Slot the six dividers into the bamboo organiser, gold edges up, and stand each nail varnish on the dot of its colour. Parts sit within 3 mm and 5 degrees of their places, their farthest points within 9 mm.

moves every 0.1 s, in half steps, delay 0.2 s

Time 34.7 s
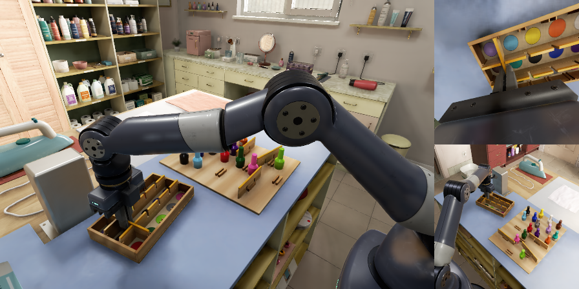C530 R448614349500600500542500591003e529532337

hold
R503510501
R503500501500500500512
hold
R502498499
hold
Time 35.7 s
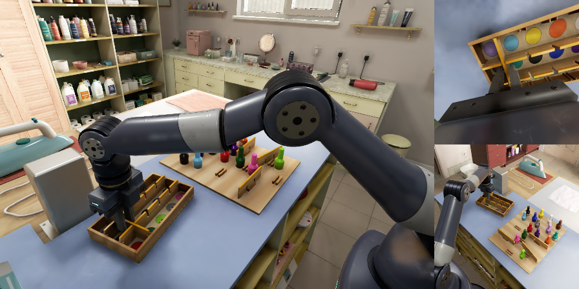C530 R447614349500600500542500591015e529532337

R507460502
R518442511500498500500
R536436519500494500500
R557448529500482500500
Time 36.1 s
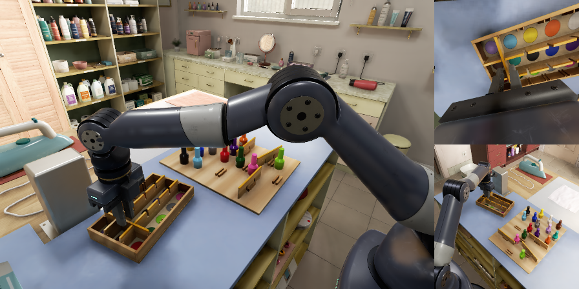C530 R448608349499600500542500591015e530530337

R570472537500468500500
R576488543500462500500
R578496543499462498500
R578500541499462498500
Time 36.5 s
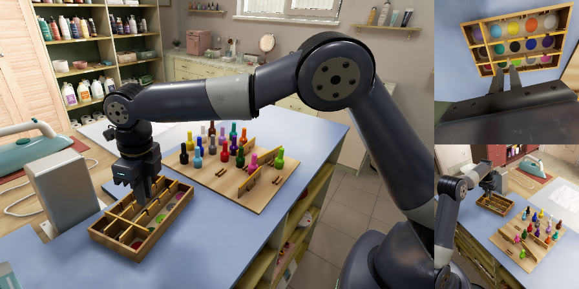C530 R460599356499600500525500597015e540518339

R573500538500462500500
R570498537500462500500
R567498536500464500500
R565498535500464500500
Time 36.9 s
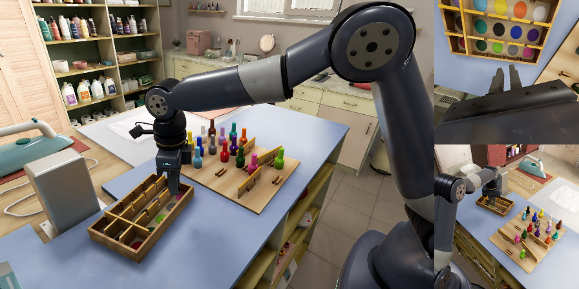C530 R476599365499600500496500600015e551509342

R565498535502462499500
R563500535502462499500
R562500532500462500500
R559500530500462500500
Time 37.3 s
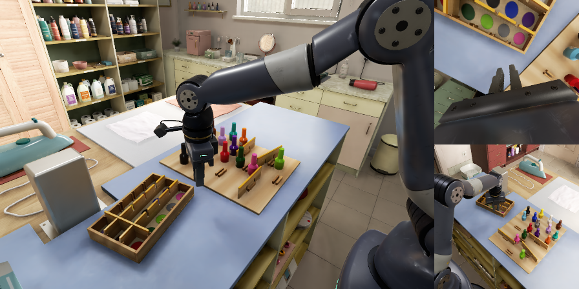C530 R491599373500600500468500595015e560503344

R557500531500462500500
R557502531500462500500
R557504531500462500500
R555504532502462499500
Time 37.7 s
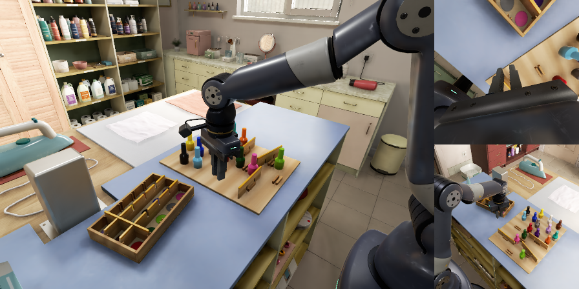C530 R503600380499600499442500582015e568499345

R558506533502464499500
R570512537500474500500
R575518540500486500500
R557522531
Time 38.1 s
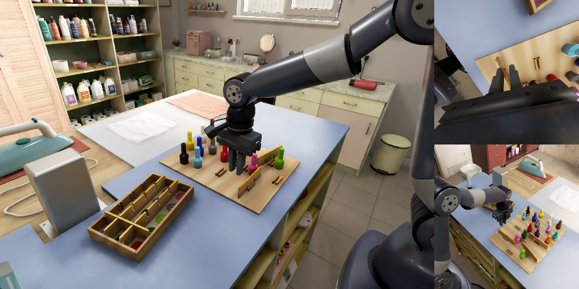C530 R516601387500600500422500563015e574497346

R534524518
R515516507
hold
hold
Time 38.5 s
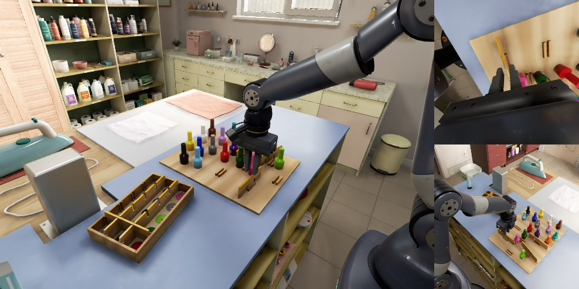C530 R526606393500600500420500560015e578496348

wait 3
R499500498
hold
R500500500
hold
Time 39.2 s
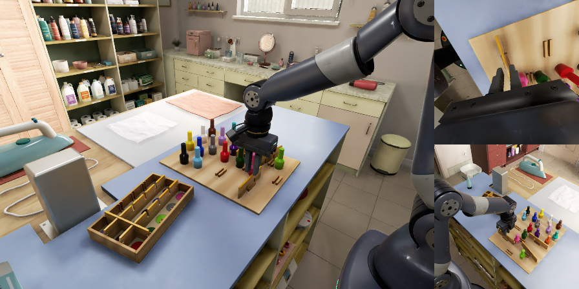C530 R526606393500600500420500560015e578496349

hold
R502506499500498500500
R501514497
R501522497
R502526499
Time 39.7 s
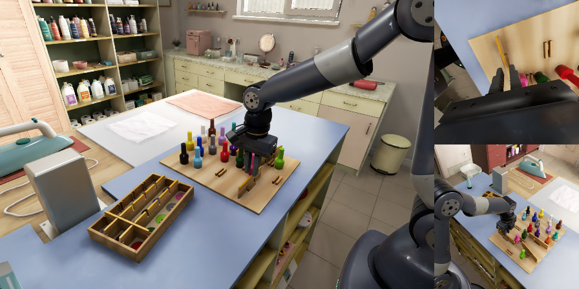C530 R526607393500600500420500559015e578497349

R502524499
R502516499
R500508500
hold
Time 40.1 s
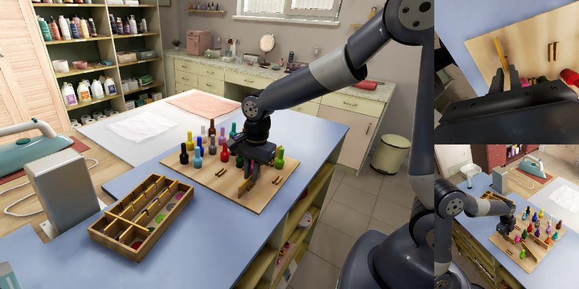C530 R526613392500600500420500559015e575498351

hold
R502498499500500500485
hold
hold
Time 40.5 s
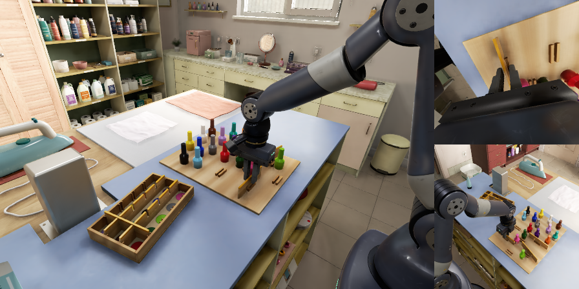C530 R526613393500600500420500559015e575498351

hold
hold
hold
R503482501
R500464500
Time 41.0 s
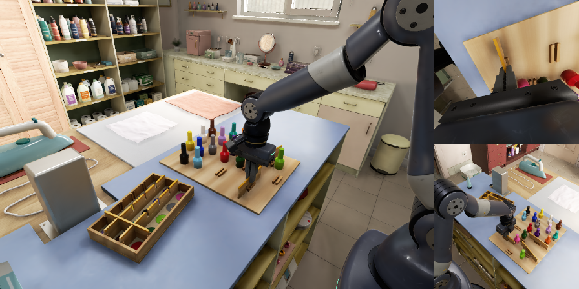C530 R526613392500600500420500559003e575498351

R497446497
R487438492500502500500
R465454485500512500500
R445480475500526500500
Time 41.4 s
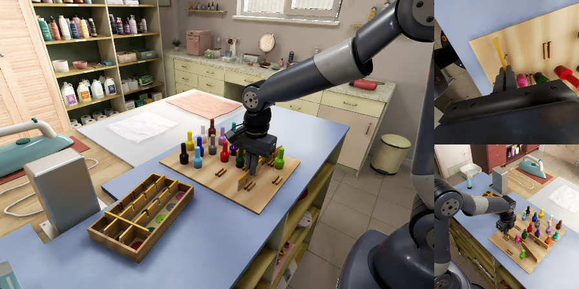C530 R525605392500600500420500560003e578497349

R432494469499534498500
R429498467500534500500
R433498470501536502500
R438500473499536503500
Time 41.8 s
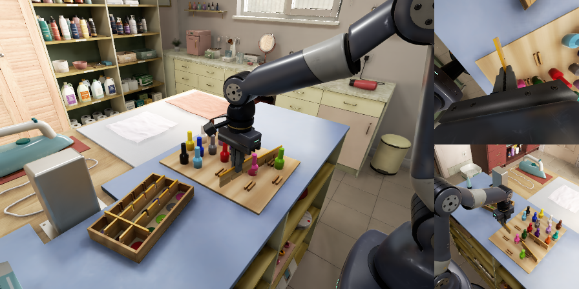C530 R513600386501600500433501574003e574497346

R440500474498536501500
R442498473500536500500
R444498473500536500500
R447500474500536500500
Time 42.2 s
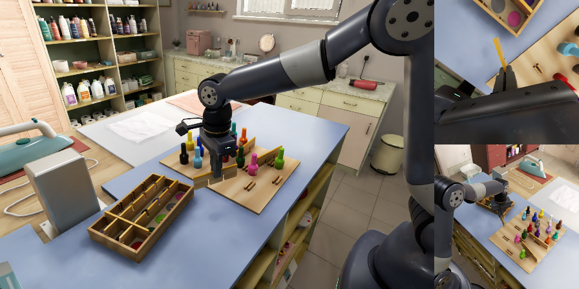C530 R498600380501600500456501590003e566501346

R445500477501538502500
R445498475501538502500
R445498475498536501500
R442498473498536501500
